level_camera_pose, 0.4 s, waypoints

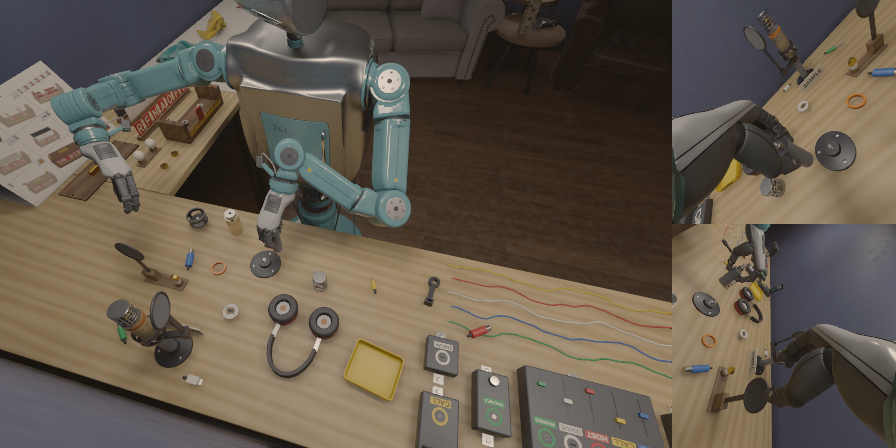R -488 573 488, -7 92 -38, 74 -21 -64, 46, tips 15 16 124, 21 77 126, 4 78 126. L -156 680 464, -1 100 0, 35 1 94, 20, tips 15 -27 124, 22 -62 125, 4 -62 125. Base. Camera 823, 0 80 60, 100 0 0
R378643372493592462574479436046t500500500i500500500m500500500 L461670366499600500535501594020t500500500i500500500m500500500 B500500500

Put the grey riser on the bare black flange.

L450680365499600499498501600005t501487497i499508497m500504498
